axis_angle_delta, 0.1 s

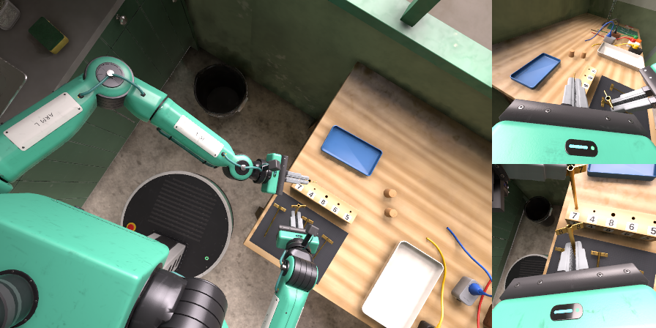R 297 -431 87, 59 14 -79, 22 -98 -1, 7. L 406 -406 141, 20 -92 -34, -98 -21 0, 1. Camera 324 -252 1017, 7 2 -100, 37 -93 0

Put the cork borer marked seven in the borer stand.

right gripper: 0.0
left position: 0.0 0.0 -0.5; gripper: 0.0
